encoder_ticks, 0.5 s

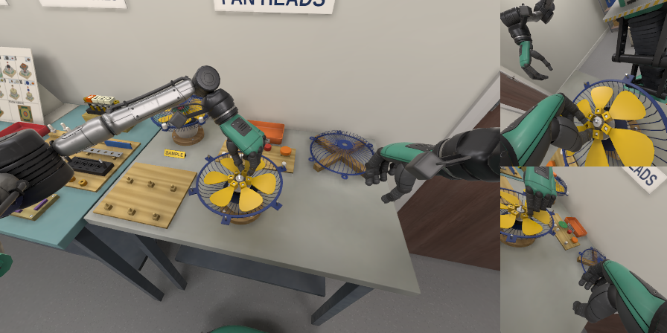R joints 68 72 -64 131 64 -65 36, 427 -174 172, 0 0 -100, 90 43 0, 30, tips 15 24 125, 21 69 126, 4 70 126, -12 70 122, -27 72 109. L joints 69 44 -65 90 107 -83 -71, 459 115 130, 3 -1 -100, 37 93 0, 2, tips 17 -35 124, 16 -58 126, 6 -45 62, -10 -43 56, -22 -42 51. Torso joints 305. Base. Head 13 42. Camera 110 19 512, 68 17 -72, 22 -97 -1
2821,2869,1315,3543,2778,1311,2455,30,15,24,125,21,69,126,4,70,126,-12,70,122,-27,72,109,2832,2547,1313,3075,3262,1105,1244,2,17,-35,124,16,-58,126,6,-45,62,-10,-43,56,-22,-42,51,305,0,0,2048,2196,2527

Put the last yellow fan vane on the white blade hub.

2821,2869,1315,3544,2778,1311,2455,30,15,24,125,21,69,126,4,70,125,-12,70,121,-27,72,109,2825,2542,1310,3069,3258,1107,1233,0,19,-50,118,19,-42,119,6,-45,63,-10,-43,56,-22,-42,50,305,0,0,2048,2195,2526
